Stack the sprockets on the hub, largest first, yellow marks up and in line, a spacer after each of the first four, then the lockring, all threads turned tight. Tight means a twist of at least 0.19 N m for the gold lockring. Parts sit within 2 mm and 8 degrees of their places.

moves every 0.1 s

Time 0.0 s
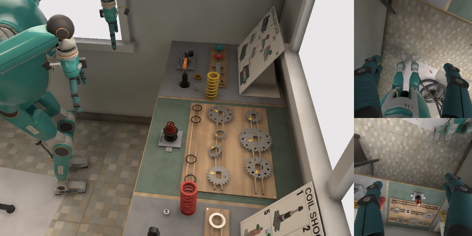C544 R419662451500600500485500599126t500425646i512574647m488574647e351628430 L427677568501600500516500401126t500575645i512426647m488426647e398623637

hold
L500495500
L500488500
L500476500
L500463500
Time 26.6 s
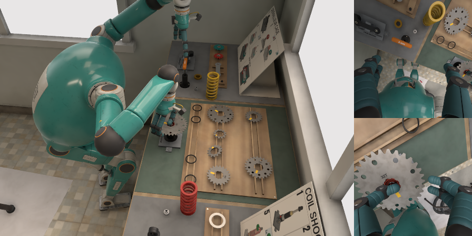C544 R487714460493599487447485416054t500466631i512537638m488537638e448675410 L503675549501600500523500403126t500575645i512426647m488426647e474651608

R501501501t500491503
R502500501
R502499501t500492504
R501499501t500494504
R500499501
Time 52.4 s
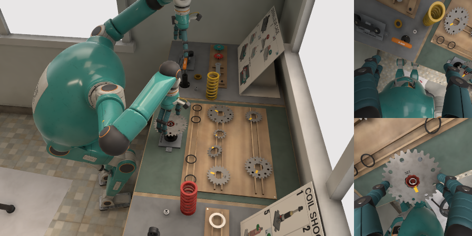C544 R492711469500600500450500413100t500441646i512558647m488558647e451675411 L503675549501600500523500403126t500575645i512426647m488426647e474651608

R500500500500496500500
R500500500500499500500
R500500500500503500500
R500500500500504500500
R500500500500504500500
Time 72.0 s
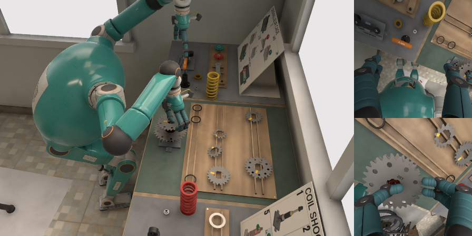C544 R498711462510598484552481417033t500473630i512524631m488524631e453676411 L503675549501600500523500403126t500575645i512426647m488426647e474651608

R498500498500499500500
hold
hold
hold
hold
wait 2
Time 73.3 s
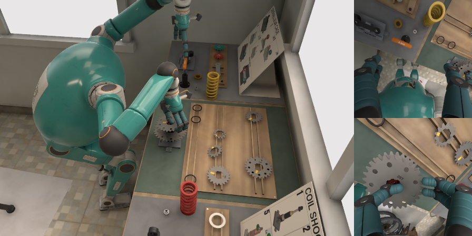C544 R498713462513598484553480417033t500473630i512524631m488524631e451676411 L503675549501600500523500403126t500575645i512426647m488426647e474651608

R499503500
R499502499
R498501499
R499501499
hold
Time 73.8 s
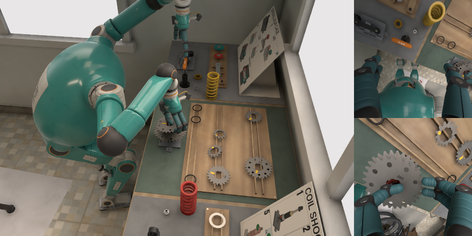C544 R497714461513598484552480417033t500473630i512524631m488524631e450676411 L503675549501600500523500403126t500575645i512426647m488426647e474651608

R501500499
R502500498
R501500498500502500500
R500500499501503500500
R501501499501499501500
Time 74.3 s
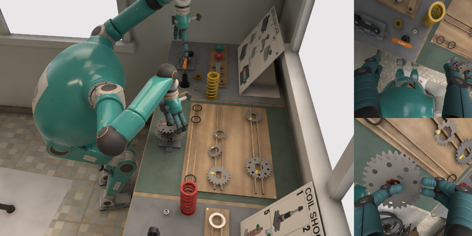C544 R497714461513598485551480416033t500473630i512524631m488524631e449676411 L503675549501600500523500403126t500575645i512426647m488426647e473651608

R502501500501495502500
R502501500502497502500
R500501499502501501500
R500500499
hold
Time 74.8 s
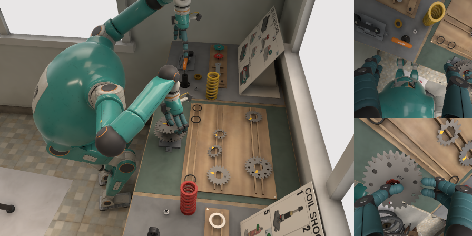C544 R498714461510599487553484417033t500473630i512524631m488524631e449676410 L503675549501600500523500403126t500575645i512426647m488426647e474651608

hold
Rt500505498i500497499m500497499
Rt500501500i500499500m500499500
Rt500498500i500502500m500502500
Rt500497500i500503500m500503500
Rt500495500i500505500m500505500
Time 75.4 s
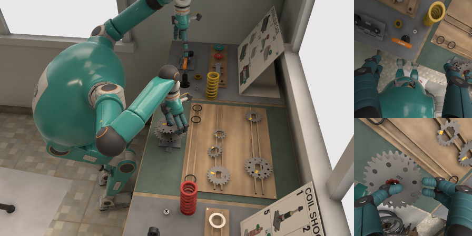C544 R498714461511599487553484417036t500471630i512525631m488525631e449676410 L503675549501600500523500403126t500575645i512426647m488426647e474651608

Rt500493501i500509501m500508501
Rt500492502i500507501
hold
Rt500495502
Rt500496502
hold
Rt500497502
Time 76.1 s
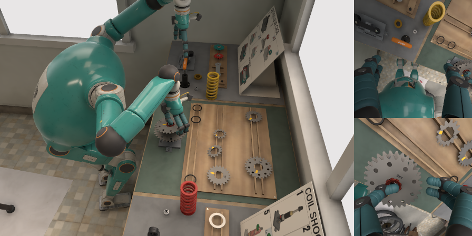C544 R498714461511599488553484417051t500465631i512533632m488533632e449676410 L503675549501600500523500403126t500575645i512426647m488426647e474651608

Rt500497502
hold
R499502501t500497502
hold
R499499501500500500500t500497502
R499496502501500500500
R496495507503500502500
R491498514506500505500t500502499
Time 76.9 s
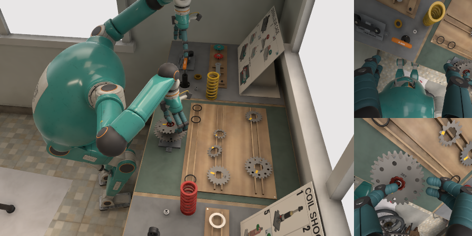C544 R497712462509599490553486416053t500462633i512533632m488533632e449676411 L503675549501600500523500403126t500575645i512426647m488426647e474651608

R489502517507500507500t500503498
R490504515507500507500t500503498
R493506511505500505500
R496508505
hold
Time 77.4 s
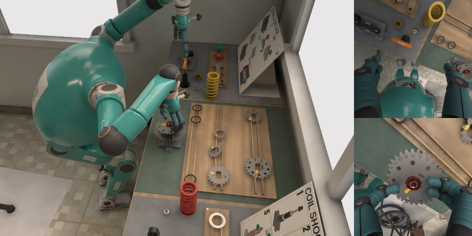C544 R492715469500600499554499416050t500466631i512533632m488533632e451676411 L503675549501600500523500403126t500575645i512426647m488426647e473651608

R500498500
R501494500
R501494500
R500496500
R500498500
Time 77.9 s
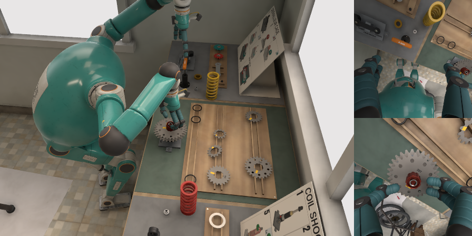C544 R492713469500600500554500416050t500466631i512533632m488533632e451676411 L503675549501600500523500403126t500575645i512426647m488426647e474651608

hold
hold
R505500504500503500500t500503498i500498499m500498499
R511501510500507500500t500502500
R520503519500513500500t500502499i500498499
R528506526500519500500t500501500
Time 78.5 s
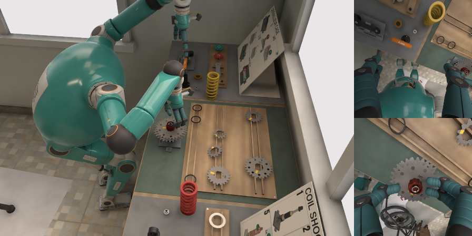C544 R496713472500600500548500412047t500468630i512531631m488531631e459676413 L503675549501600500523500403126t500575645i512426647m488426647e474651608

R532512530499522500500t500501499
R533518531499524499500t500501499i500498499m500497499
R532523530499525499500i500499500m500499500e540507522
R529526528499524499500
R524524523500520499500m500501500
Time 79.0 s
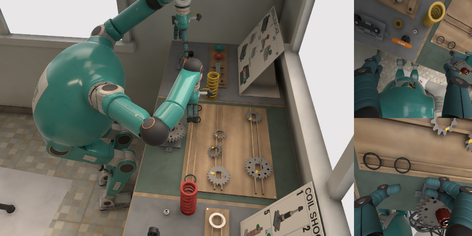C544 R514723489499600498502498400044t500469629i512530631m488530631e483679425 L503675549501600500523500403126t500575645i512426647m488426647e473651608

R518521517500515499500
R511516510500509499500
R505511504500504499500t500499500
R501506501
R500503501
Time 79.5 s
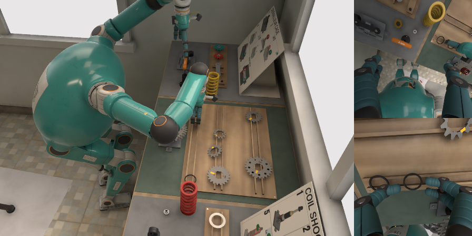C544 R520731494500600498487498401045t500468629i512530631m488530631e488683429 L503675549501600500523500403126t500575645i512426647m488426647e474651608

R500502500
hold
hold
hold
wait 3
R500504500
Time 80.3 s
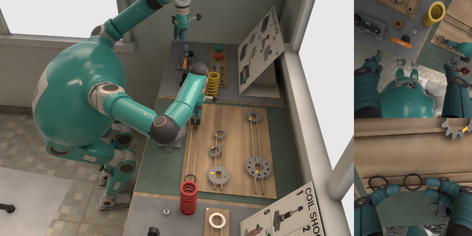C544 R520732495500600498487498401045t500468629i512530631m488530631e488683429 L503675549501600500523500403126t500575645i512426647m488426647e474651608

R500507500500500499500
R500508500
R500506500
R500504500
R500503500
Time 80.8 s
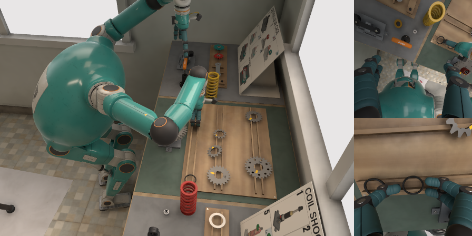C544 R520735495501600498487498401045t500468629i512530631m488530631e488684429 L503675549501600500523500403126t500575645i512426647m488426647e474651608

hold
hold
Ri500501500
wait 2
Rt500506500i500495500m500495500
hold
Rt500506500i500495500m500495500
Ri500495500m500495500
Rt500498500i500499500m500500501
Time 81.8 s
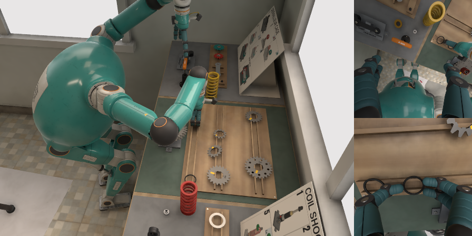C544 R520735494501600498487498401036t500473630i512525631m488526631e488684429 L503675549501600500523500403126t500575645i512426647m488426647e474651608

Rt500500499i500499499m500499499
Rt500501499i500498499m500498499
hold
R500497500t500503499i500496499m500496499
R500490500t500504499
R496479496t500505499i500496499m500496499
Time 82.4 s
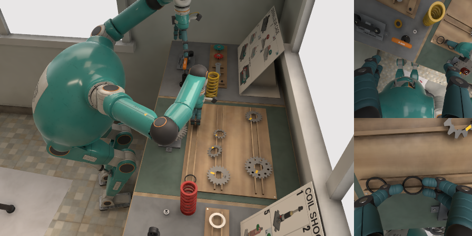C544 R519732494501600498487498401035t500473629i512525630m488525630e488683429 L503675549501600500523500403126t500575645i512426647m488426647e474651608

R489469489i500495499m500495499
R481465482t500506498
R474466476
R469471471
R466479468499500501500
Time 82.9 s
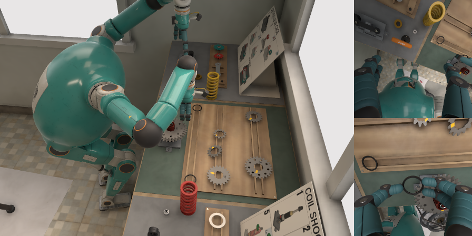C544 R508717484501600498487499401035t500473630i512524631m488525631e476677421 L503675549501600500523500403126t500575645i512426647m488426647e474651608

R466489468499500502500
R468496470
R475500476
R484501485e475502491
R491502492
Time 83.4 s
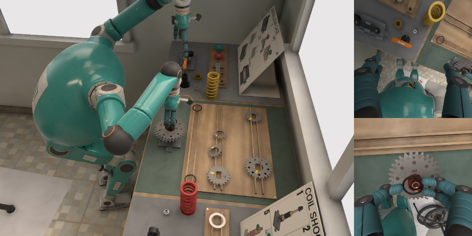C544 R493714470500600498487498401035t500473630i512524631m488525631e454676412 L503675549501600500523500403126t500575645i512426647m488426647e474651608

R496501496
R498500498
R499500499
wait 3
R500500500
hold
hold
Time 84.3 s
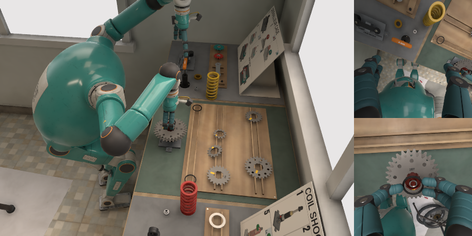C544 R492714469500600497487497401035t500473630i512524631m488525631e453676411 L503675549501600500523500403126t500575645i512426647m488426647e474651608

R501502500501500500500
R501504499
R501504499501500499500
R500504500
R499503501
